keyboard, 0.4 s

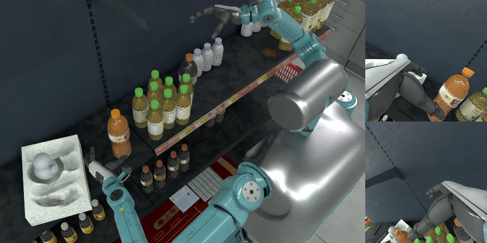R 99 729 1000, -75 34 -56, -60 0 80, 96, tips 15 -12 123, 21 106 124, 4 106 125. L -220 1022 661, 15 37 92, 98 4 -18, 96, tips 15 12 123, 21 -106 124, 4 -107 125. Camera 1197, 3 78 62, 100 -4 0

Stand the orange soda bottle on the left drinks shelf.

L> a2 r5 s11
